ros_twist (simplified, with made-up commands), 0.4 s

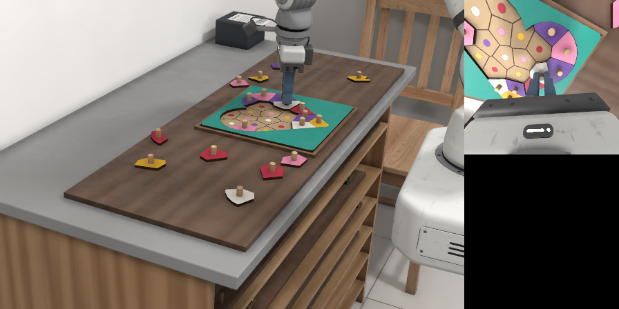R 485 -257 41, 0 -1 -100, 40 -92 1, 9. Camera 41 1165 617, 33 -84 -44, -92 -39 4

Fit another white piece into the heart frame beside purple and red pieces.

twist: {linear: {x: 0.000, y: 0.000, z: -0.006}, angular: {x: 0.00, y: 0.00, z: 0.00}}
gripper: {position: 0.007}
